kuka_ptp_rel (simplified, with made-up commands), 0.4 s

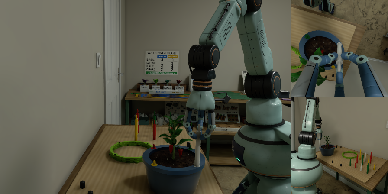R joints -46 16 111 -8 47 -24, 300 313 989, 0 0 -100, 26 97 0, 10, tips 0 -13 145, 10 6 145, -12 7 145. Torso joints 271. Base. Camera 458 1079 1257, 2 -98 -19, -100 -3 2

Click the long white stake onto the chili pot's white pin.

PTP_REL {A1 -0.04, A2 -0.23, A3 -0.03, A4 0.06, A5 0.27, A6 -0.02}
GRIP(0.0)
SET_thumb({thumb_x 0.0, thumb_y -18.3, thumb_z 11.2})
SET_index({index_x 22.8, index_y 13.3, index_z 17.1})
SET_middle({middle_x -21.6, middle_y 13.8, middle_z 16.3})
